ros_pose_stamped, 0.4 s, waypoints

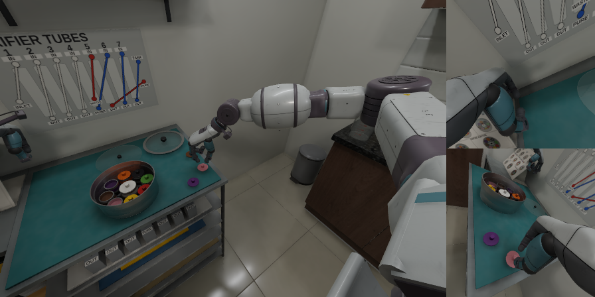R 688 -345 914, 0 1 -100, 72 69 1, 7, tips 21 38 153, 23 77 155, 8 54 93. L 1034 188 998, 0 -1 -100, -100 -7 0, 15, tips 24 -33 133, 26 -83 135, 8 -54 93. Base. Camera 197 -55 1418, 60 -50 -62, -64 -77 0
right_pose: {position: {x: 0.6878, y: -0.3448, z: 0.9142}, orientation: {x: 0.391, y: 0.920, z: 0.003, w: 0.000}}
right_gripper: {position: 0.0072}
right_thumb: {thumb_x: 0.0214, thumb_y: 0.0381, thumb_z: 0.1530}
right_index: {index_x: 0.0234, index_y: 0.0774, index_z: 0.1552}
right_middle: {middle_x: 0.0081, middle_y: 0.0540, middle_z: 0.0930}
left_pose: {position: {x: 1.0335, y: 0.1878, z: 0.9978}, orientation: {x: 0.731, y: -0.682, z: 0.001, w: 0.002}}
left_gripper: {position: 0.0153}
left_thumb: {thumb_x: 0.0240, thumb_y: -0.0332, thumb_z: 0.1332}
left_index: {index_x: 0.0256, index_y: -0.0833, index_z: 0.1351}
left_middle: {middle_x: 0.0084, middle_y: -0.0544, middle_z: 0.0933}
base: {forward: 0.0000, left: 0.0000, turn_left: 0.000}

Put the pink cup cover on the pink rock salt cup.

right_pose: {position: {x: 0.6879, y: -0.3462, z: 0.8885}, orientation: {x: 0.391, y: 0.920, z: 0.002, w: 0.000}}
right_gripper: {position: 0.0070}
right_thumb: {thumb_x: 0.0208, thumb_y: 0.0382, thumb_z: 0.1530}
right_index: {index_x: 0.0230, index_y: 0.0782, index_z: 0.1551}
right_middle: {middle_x: 0.0085, middle_y: 0.0537, middle_z: 0.0927}
left_pose: {position: {x: 1.0334, y: 0.1875, z: 0.9979}, orientation: {x: 0.731, y: -0.682, z: 0.001, w: 0.002}}
left_gripper: {position: 0.0152}
left_thumb: {thumb_x: 0.0239, thumb_y: -0.0334, thumb_z: 0.1332}
left_index: {index_x: 0.0257, index_y: -0.0833, index_z: 0.1351}
left_middle: {middle_x: 0.0084, middle_y: -0.0545, middle_z: 0.0928}
